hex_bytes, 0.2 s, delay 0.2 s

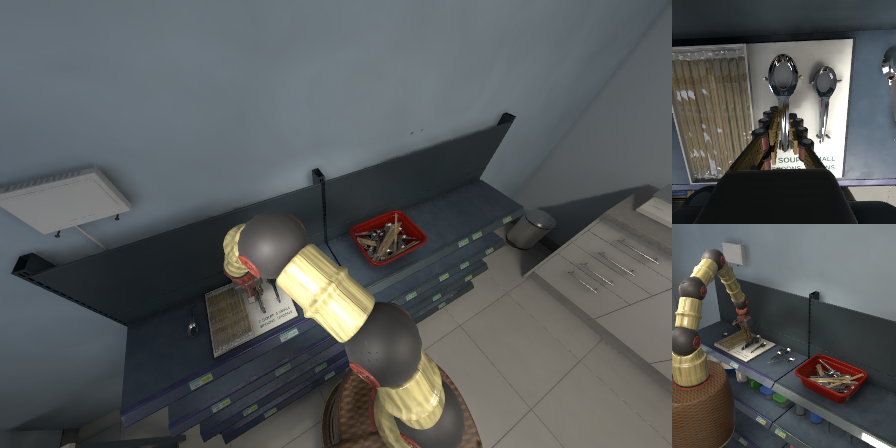R -326 898 402, -6 99 11, 88 0 47, 15. Base. Camera 956, 0 75 66, 100 -1 0

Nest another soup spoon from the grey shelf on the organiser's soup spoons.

7DE7FA7F6800800800EC6800800800
